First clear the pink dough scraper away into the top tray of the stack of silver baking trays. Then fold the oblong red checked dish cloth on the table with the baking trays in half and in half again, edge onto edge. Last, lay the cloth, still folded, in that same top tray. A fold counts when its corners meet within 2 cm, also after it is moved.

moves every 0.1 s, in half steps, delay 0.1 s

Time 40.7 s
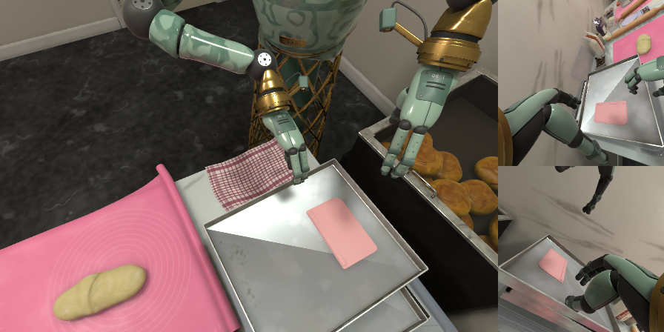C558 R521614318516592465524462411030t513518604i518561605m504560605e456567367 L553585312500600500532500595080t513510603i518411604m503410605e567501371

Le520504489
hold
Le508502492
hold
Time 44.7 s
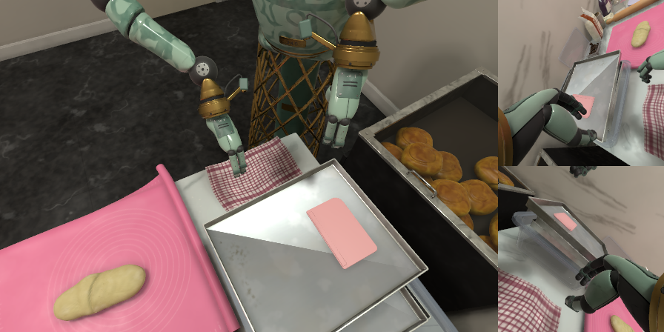C558 R492630333510598485532483407030t513518604i518561605m504560605e437565384 L535598330502599512509488599030t513482605i518439605m504439606e587527339

R443572528518492514500 L427548568511476495500e372522480
R458580522512494509500 L426550570512474497500
R479568515 L442560567512474497500
R495548507503500503500 L462570560508472498500
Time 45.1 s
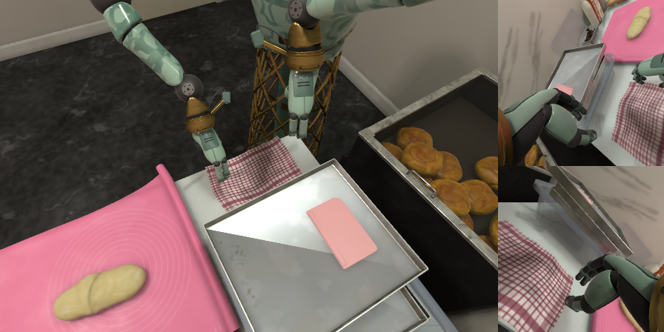C558 R481646338502600497538497408030t513518604i518561605m504560605e437566385 L520609344502598521491480597030t513482605i518439605m504439606e562533335

R504526501 L491576549494474499500
L513580538479478499500
L530586530471478498500e430578526
Re502498498 L540592522471478498500e454604521
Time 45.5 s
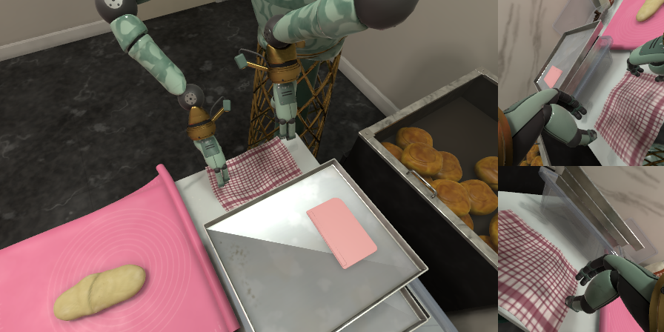C558 R481651338501600498538498408030t513518604i518561605m504560605e438571385 L518626354501599513472488595030t513482605i518439605m504439606e542545339

L534592515477484499500e485618514
L523590511485490499500e505612513
L514572507e513582511
L509550502498498500500e516552507
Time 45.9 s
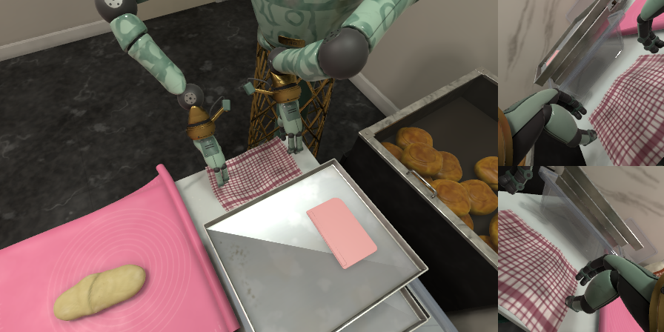C558 R481651338501600498538498407030t513518604i518561605m504560605e439571384 L524646356502600498462503593030t513482605i518439605m504439606e537568343

L504526501e513526501
hold
hold
hold
L502500502
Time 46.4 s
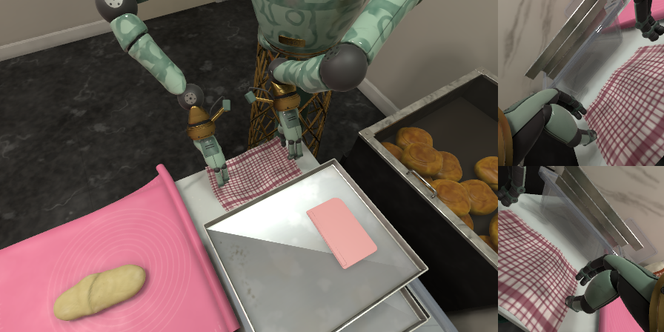C558 R481651338501600498538498407030t513518604i518561605m504560605e439571385 L524651356501600497462503592030t513482605i518439605m504439606e539576344

hold
L505500503
hold
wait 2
R505514497500496500500 L498516502500498500500
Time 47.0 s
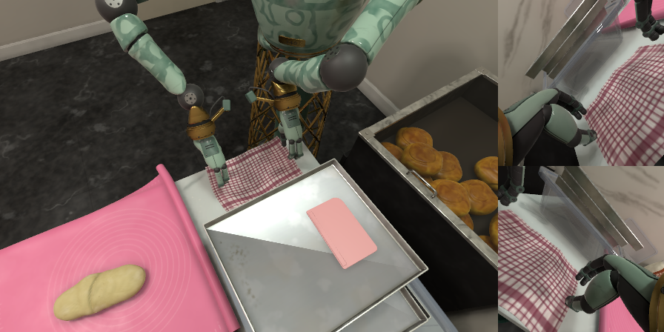C558 R481651338501600498538498407030t513518604i518561605m504560605e439571385 L525651356501600497462503592030t513482605i518439605m504439606e539576344

R508530492500494500500 L495530505500494500500
R507536494 L497536505e507532511
R504534499 L502536502e516536509
R502528502 L504528501
